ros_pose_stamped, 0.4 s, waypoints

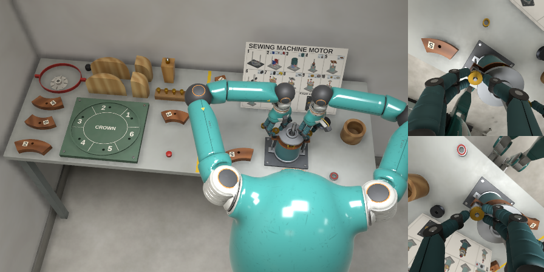R 416 -73 180, 0 -1 -100, -64 77 -1, 22, tips 0 -20 145, 12 18 146, -12 19 147. L 414 56 178, 0 0 -100, 50 -87 0, 22, tips 0 20 146, 12 -18 147, -12 -19 147. Base. Camera -562 209 1668, 52 7 -85, 12 -99 -1
right_pose: {position: {x: 0.4162, y: -0.0725, z: 0.1795}, orientation: {x: 0.341, y: -0.940, z: 0.003, w: 0.001}}
right_gripper: {position: 0.0219}
right_thumb: {thumb_x: 0.0000, thumb_y: -0.0200, thumb_z: 0.1455}
right_index: {index_x: 0.0115, index_y: 0.0184, index_z: 0.1465}
right_middle: {middle_x: -0.0115, middle_y: 0.0195, middle_z: 0.1467}
left_pose: {position: {x: 0.4142, y: 0.0559, z: 0.1782}, orientation: {x: 0.966, y: 0.257, z: 0.002, w: 0.002}}
left_gripper: {position: 0.0215}
left_thumb: {thumb_x: 0.0000, thumb_y: 0.0203, thumb_z: 0.1458}
left_index: {index_x: 0.0115, index_y: -0.0182, index_z: 0.1468}
left_middle: {middle_x: -0.0115, middle_y: -0.0186, middle_z: 0.1470}
base: {forward: 0.0000, left: 0.0000, turn_left: 0.000}

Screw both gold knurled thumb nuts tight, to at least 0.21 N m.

right_pose: {position: {x: 0.4172, y: -0.0716, z: 0.1794}, orientation: {x: 0.701, y: -0.713, z: 0.003, w: -0.001}}
right_gripper: {position: 0.0269}
right_thumb: {thumb_x: 0.0000, thumb_y: -0.0220, thumb_z: 0.1454}
right_index: {index_x: 0.0115, index_y: 0.0212, index_z: 0.1464}
right_middle: {middle_x: -0.0115, middle_y: 0.0223, middle_z: 0.1467}
left_pose: {position: {x: 0.4150, y: 0.0569, z: 0.1784}, orientation: {x: 0.773, y: 0.635, z: 0.003, w: 0.001}}
left_gripper: {position: 0.0282}
left_thumb: {thumb_x: 0.0000, thumb_y: 0.0233, thumb_z: 0.1458}
left_index: {index_x: 0.0115, index_y: -0.0212, index_z: 0.1467}
left_middle: {middle_x: -0.0115, middle_y: -0.0215, middle_z: 0.1470}
base: {forward: 0.0000, left: -0.0001, turn_left: 0.000}
